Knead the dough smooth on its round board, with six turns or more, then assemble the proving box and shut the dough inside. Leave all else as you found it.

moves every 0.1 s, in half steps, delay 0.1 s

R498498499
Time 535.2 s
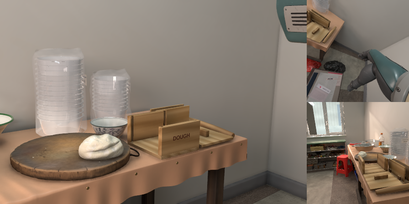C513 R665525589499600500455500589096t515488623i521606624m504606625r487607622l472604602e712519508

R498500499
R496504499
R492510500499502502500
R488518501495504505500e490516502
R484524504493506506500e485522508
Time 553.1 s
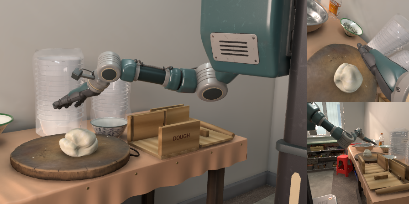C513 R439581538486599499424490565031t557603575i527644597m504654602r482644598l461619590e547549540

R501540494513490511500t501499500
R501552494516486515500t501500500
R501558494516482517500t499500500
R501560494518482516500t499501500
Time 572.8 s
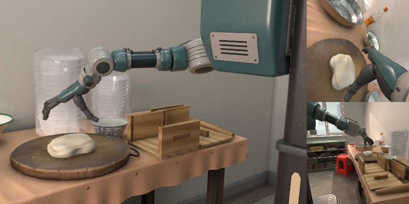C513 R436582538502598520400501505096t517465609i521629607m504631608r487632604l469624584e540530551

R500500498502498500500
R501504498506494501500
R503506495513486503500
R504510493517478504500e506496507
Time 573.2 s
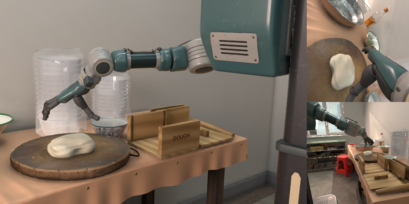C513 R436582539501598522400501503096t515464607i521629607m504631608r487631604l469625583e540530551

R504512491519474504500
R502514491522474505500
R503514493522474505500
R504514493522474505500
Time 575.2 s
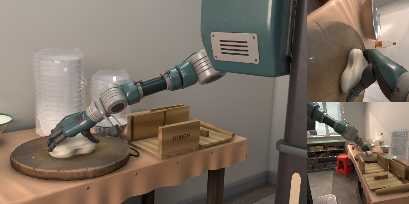C513 R436602536473582550411498455096t514471615i520612620m503610623r487606621l472602604e545537549

R505510505499504496500t503538509i500472508m501485503r500495501l500499501
R506512507495508497500t503538506i501473506m501485502r500493501l500498501
R506512507492514500500t503537504i501472504m501483501r500491500l500496502
R506510507488520501500t503536502i501472502r500491500l500495503e503512495
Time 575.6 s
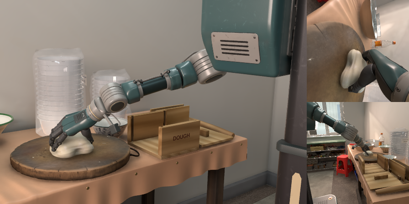C513 R436601536474583549410497457096t512489622i519602625m504601625r487603621l472600605e545537549

R506510507486524501500t504534502i500474501m500486500r500492500l500495502e503512493
R504508507484524502500t506533501i500476500m500488499r500493500l500496502
R503506505482524502500t506533501i500477499m500489499r500493500l500498501
R505506503482526504500t507541502i500471497m500482498r500489501l500495501
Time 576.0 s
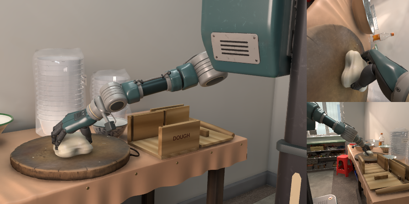C513 R436601537479587544405492471080t508498623i520592626m504593626r487596621l473592608e546539548

R505504503482526504500t508540501i500472496m500482498r500486501l500491501
R502502501482524504500t509539499r500493501
R502500501483526506500r500494500l500496500
R504498501479528507500t510536497i499478497m500488499r500495500l500498500
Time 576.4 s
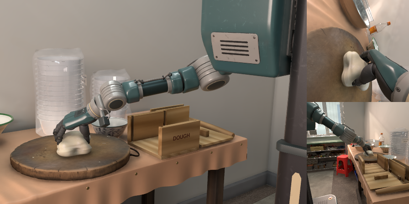C513 R437600537483592534401486491064t506506626i521583626m504585625r488590622l472584609e548544546

R506494501477530507500t510535496i499478496m500487498l500497500
R504492501475532508500i499478496
R504490501475532508500t509533495i499478496m500488498l500497500
R504486501475532508500t509532494i499478496m500487498r500495500l500497500
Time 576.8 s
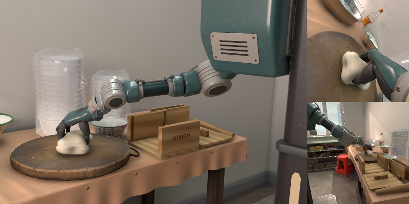C513 R437599538485596524402482511056t507512626i521581625m504583624r488589622l472582609e550546544

R506486499475532508500i500477496r500495500l500496500
R504486499475532508500t507531493i500477495m500487498r500495500l500495500
R504488499477532507500t506532492i500475495m500485498r500495500l500494500
R504492501477530507500t506535489i499471493m500481497r500495500l500491500e502510489
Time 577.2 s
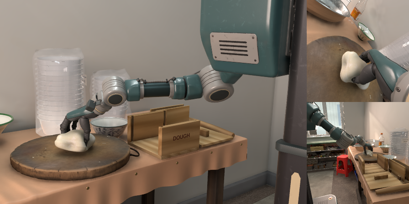C513 R438597538484598510409481536050t511515625i521579625m504580624r488587622l472579609e551550541

R504496501477530507500t505528492i499475495m500483498l501489500
R504498501477530507500t504520495i499480496l501489500
R506502499477530506500t504517497i500484497m500489499l501491500
R506504501477530506500t504514498i500490498m500493499r500497500l500497500
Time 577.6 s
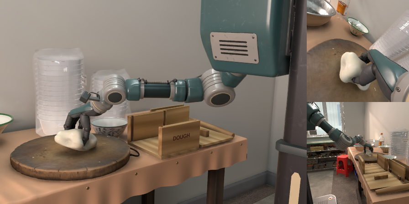C513 R438596538478598496422485561045t512513624i520572626m504573625r488583622l472571609e552554537

R506508499475530506500t503509500i500499499m500499500r500495500l500505500
R508516498475532506500t503506501i500503500m500502500r500494500l501508500
R507526496477530506500t503504500i500498499m500499499r500496500l501502500
R507528496481524505500t504514499i500491499m499495499r500499500l501500500
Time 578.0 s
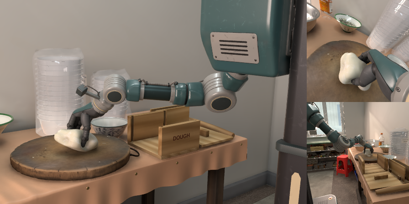C513 R439596539472595486436492576054t511509624i521577626m505577626r488583622l472576609e553557534

R507530494484518502500t504517499i500489499l499500500
R507526494487512499500t504505501i500502501m499505502r499506501l499510499
R508522492t504486500i499521499m499522501r499514500l499519497
R508520492t504476497i499528496m499528499r499519499l500521494
